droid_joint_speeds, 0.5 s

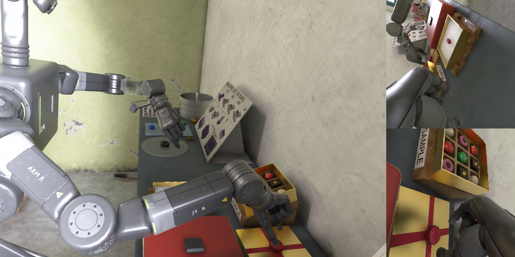R joints 64 36 -40 65 62 -57 -56, 704 -319 62, 44 -29 -85, 55 84 0, 29, tips 15 17 125, 15 77 125, 6 44 75, -10 40 66, -21 39 59. L joints 75 53 -69 116 77 -52 -41, 496 119 113, 53 -1 -85, 2 100 1, 19, tips 15 -23 124, 15 -71 126, 6 -43 74, -10 -40 66, -21 -39 60. Torso joints 232. Base. Camera 362 -855 542, 18 92 -35, 98 -16 8

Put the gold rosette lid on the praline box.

[0.00, 0.00, 0.00, 0.00, 0.00, 0.00, 0.00, 0.70, 0.000, 0.000, 0.000, 0.000, 0.000, 0.000, 0.000, 0.000, 0.000, 0.000, 0.000, 0.000, 0.000, 0.000, 0.000, -0.01, 0.04, 0.01, 0.00, 0.04, 0.01, -0.05, 0.80, 0.000, 0.000, 0.000, 0.000, 0.000, 0.000, 0.000, 0.000, 0.000, 0.000, 0.000, 0.000, 0.000, 0.000, 0.000, 0.000, 0.000, 0.000, 0.000]
